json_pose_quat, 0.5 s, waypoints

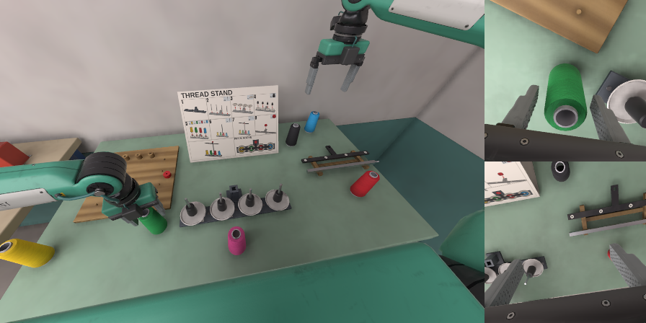R 585 -351 1102, 0 0 -100, 0 -100 0, 110. L 380 232 847, 0 -1 -100, 27 -96 1, 66. Base. Camera 133 -13 1318, 66 -11 -74, -16 -99 0
{"right": {"position": [0.585, -0.351, 1.102], "rotation": [0.000, 1.000, 0.000, -0.001], "gripper": 0.110}, "left": {"position": [0.380, 0.232, 0.847], "rotation": [0.004, 0.991, 0.134, 0.001], "gripper": 0.066}, "base": [0.000, 0.000, 0.000]}

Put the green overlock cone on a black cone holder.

{"left": {"position": [0.380, 0.232, 0.846], "gripper": 0.026}}
